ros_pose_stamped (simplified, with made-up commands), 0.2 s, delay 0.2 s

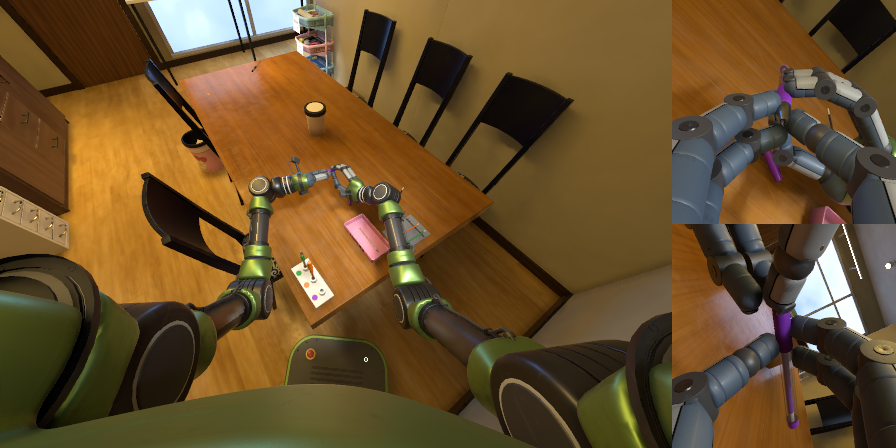R 731 67 134, 69 71 10, 18 -30 93, 5, tips 0 -11 145, 12 11 146, -12 11 146. L 702 96 144, 70 -63 -33, -39 -73 55, 0, tips 0 9 145, 12 -11 148, -12 -4 145. Base. Camera 104 7 741, 54 5 -84, 9 -100 0
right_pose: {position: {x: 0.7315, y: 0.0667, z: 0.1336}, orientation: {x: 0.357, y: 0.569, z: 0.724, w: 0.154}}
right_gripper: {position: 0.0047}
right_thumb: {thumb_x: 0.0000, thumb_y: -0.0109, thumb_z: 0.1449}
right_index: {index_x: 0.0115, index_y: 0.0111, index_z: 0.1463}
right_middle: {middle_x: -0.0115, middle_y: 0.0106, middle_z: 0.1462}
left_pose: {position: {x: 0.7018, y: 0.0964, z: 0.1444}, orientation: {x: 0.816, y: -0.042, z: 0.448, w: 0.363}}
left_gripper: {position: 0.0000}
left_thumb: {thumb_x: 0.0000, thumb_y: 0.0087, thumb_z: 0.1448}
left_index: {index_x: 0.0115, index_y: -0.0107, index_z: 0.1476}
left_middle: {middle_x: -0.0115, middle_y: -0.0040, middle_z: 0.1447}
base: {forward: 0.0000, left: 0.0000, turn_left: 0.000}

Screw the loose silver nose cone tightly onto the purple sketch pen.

right_pose: {position: {x: 0.7316, y: 0.0668, z: 0.1334}, orientation: {x: 0.357, y: 0.570, z: 0.724, w: 0.154}}
right_gripper: {position: 0.0000}
right_thumb: {thumb_x: 0.0000, thumb_y: 0.0046, thumb_z: 0.1374}
right_index: {index_x: 0.0115, index_y: -0.0030, index_z: 0.1403}
right_middle: {middle_x: -0.0115, middle_y: -0.0009, middle_z: 0.1410}
left_pose: {position: {x: 0.7053, y: 0.1010, z: 0.1425}, orientation: {x: 0.702, y: -0.419, z: 0.564, w: 0.113}}
left_gripper: {position: 0.0002}
left_thumb: {thumb_x: 0.0000, thumb_y: 0.0041, thumb_z: 0.1429}
left_index: {index_x: 0.0115, index_y: -0.0017, index_z: 0.1446}
left_middle: {middle_x: -0.0115, middle_y: -0.0036, middle_z: 0.1445}
